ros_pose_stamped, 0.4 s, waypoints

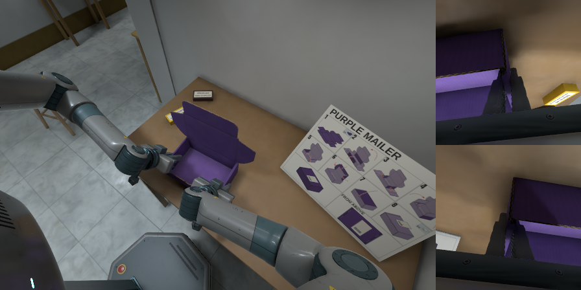R 498 -15 834, 58 13 -81, -24 97 -1, 9. L 444 209 837, 55 15 -82, -25 97 1, 9. Base. Camera 293 -214 1568, 35 40 -84, 72 -69 -3
right_pose: {position: {x: 0.4980, y: -0.0150, z: 0.8343}, orientation: {x: -0.119, y: 0.943, z: 0.032, w: 0.309}}
right_gripper: {position: 0.0092}
left_pose: {position: {x: 0.4443, y: 0.2086, z: 0.8366}, orientation: {x: -0.117, y: 0.947, z: 0.042, w: 0.296}}
left_gripper: {position: 0.0090}
base: {forward: 0.0000, left: 0.0000, turn_left: 0.000}

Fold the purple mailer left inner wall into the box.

right_pose: {position: {x: 0.4991, y: -0.0179, z: 0.8296}, orientation: {x: -0.113, y: 0.945, z: 0.021, w: 0.307}}
right_gripper: {position: 0.0063}
left_pose: {position: {x: 0.4446, y: 0.2064, z: 0.8352}, orientation: {x: -0.116, y: 0.944, z: 0.053, w: 0.303}}
left_gripper: {position: 0.0058}
base: {forward: -0.0001, left: -0.0007, turn_left: 0.000}
